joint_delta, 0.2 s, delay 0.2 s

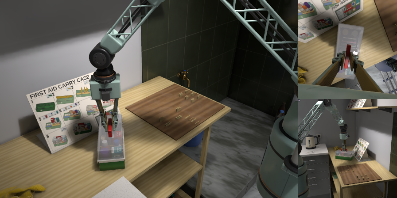R joints -40 43 96 0 41 -104, 661 523 150, 0 0 -100, -59 -81 0, 20. Torso joints 165. Camera -123 1015 847, 62 -58 -52, -69 -73 0

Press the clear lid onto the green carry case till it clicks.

R500495499500506500509
